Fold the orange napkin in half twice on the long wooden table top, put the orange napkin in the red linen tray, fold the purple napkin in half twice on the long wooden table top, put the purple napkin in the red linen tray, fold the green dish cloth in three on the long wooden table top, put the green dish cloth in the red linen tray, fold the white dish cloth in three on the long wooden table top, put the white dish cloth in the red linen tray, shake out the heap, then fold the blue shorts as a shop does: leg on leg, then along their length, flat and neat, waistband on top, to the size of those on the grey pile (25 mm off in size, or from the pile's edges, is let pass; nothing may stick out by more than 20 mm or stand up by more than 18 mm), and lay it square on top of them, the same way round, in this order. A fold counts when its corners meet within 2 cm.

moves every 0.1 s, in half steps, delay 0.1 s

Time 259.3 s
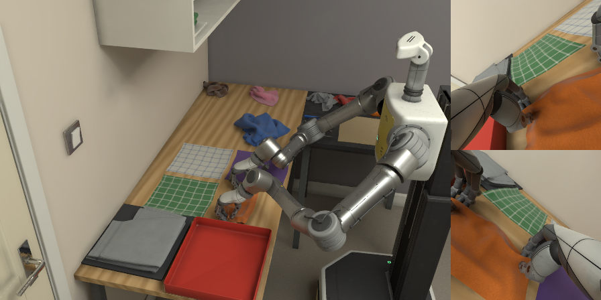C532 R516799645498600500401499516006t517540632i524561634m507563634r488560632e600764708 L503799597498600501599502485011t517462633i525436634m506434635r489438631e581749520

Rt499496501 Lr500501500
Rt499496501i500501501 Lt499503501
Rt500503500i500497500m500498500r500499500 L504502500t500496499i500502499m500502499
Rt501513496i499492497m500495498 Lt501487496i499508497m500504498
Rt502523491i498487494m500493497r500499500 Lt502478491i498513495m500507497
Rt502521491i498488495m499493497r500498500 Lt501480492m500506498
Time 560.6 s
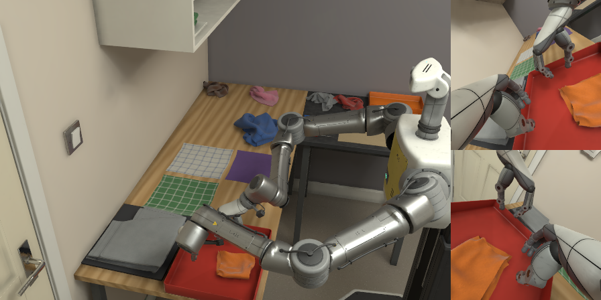C532 R502784552495600500401495509041t514522635i525579635m507580636r489581631e565720632 L472778527497599514519514403032t515473634i525425636m506425636r489425631e556724461

R524506484500528498500
R524506484502528498500
R526508484502530498500
R526512484500530498500
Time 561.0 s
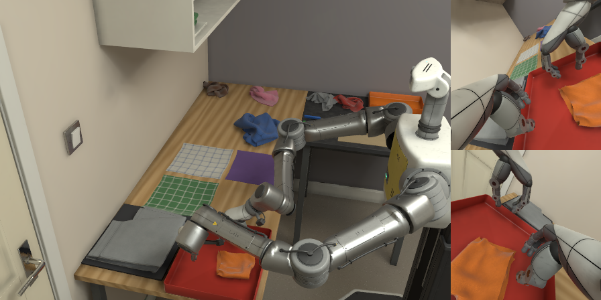C532 R507785549496600501405496530041t514522635i525579635m507580636r489581631e565722624 L472778527497599514519514403032t515473634i525425636m506425636r489425631e556724461

R526518486500528498500
R524522488500526498500
R524526490500524498500
R520522492500518498500
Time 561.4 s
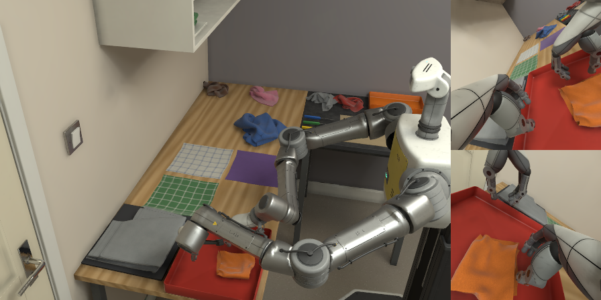C532 R511790546498600501413498548041t514522635i525579635m507580636r489581631e566728617 L472778527497599514519514403032t515473634i525425636m506425636r489425631e556724462

R514516494500512500500
R508508498500506500500
hold
hold
